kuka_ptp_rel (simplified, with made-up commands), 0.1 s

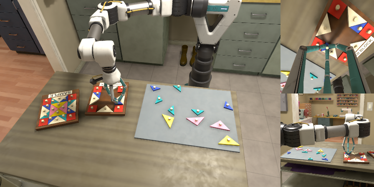R joints 103 66 -96 79 -87 92 2, 574 -431 38, 0 0 -100, -98 -19 0, 7, tips 0 -10 199, 9 5 199, -8 5 199. Torso joints 288. Base. Camera 1143 -126 758, -65 -21 -73, -23 97 -7

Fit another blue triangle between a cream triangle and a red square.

PTP_REL {A1 -0.14, A2 -0.07, A3 -0.02, A4 -0.01, A5 -0.02, A6 -0.15, A7 0.05}
GRIP(0.0)
